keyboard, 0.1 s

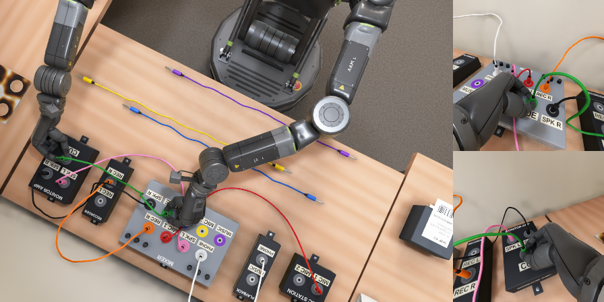R -450 1083 101, 34 71 -62, -88 2 -47, 0, tips 18 36 123, 18 57 125, 7 45 63, -10 43 56, -22 42 51. L -148 1081 -58, -67 74 -10, -14 0 99, 0, tips 17 -36 124, 17 -57 125, 6 -45 63, -10 -43 56, -21 -41 51. Base. Camera 1150, 1 99 11, 100 -1 0

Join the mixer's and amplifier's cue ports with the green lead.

R> r1 thumb 0 -6 4 index -1 6 4 L> r1 thumb 0 2 1 index 0 -2 1
